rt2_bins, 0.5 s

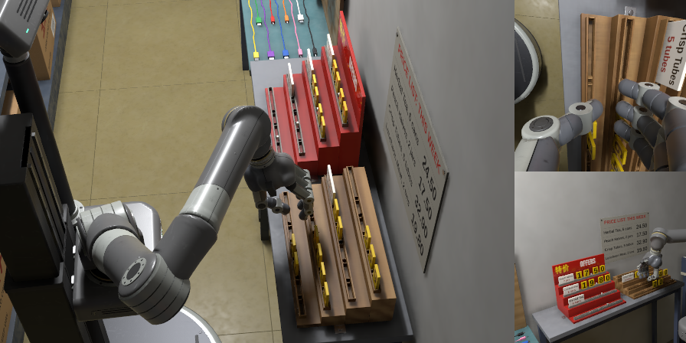R 468 29 106, 31 0 -95, 95 -4 31, 16, tips 0 -9 174, 30 31 178, 0 30 179, -30 31 178. Camera 291 -1091 1448, 7 68 -73, 99 -12 -2

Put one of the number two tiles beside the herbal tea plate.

0 122 82 101 128 128 128 229 128 128 128 128 128 128 128 128 128 128 128 128
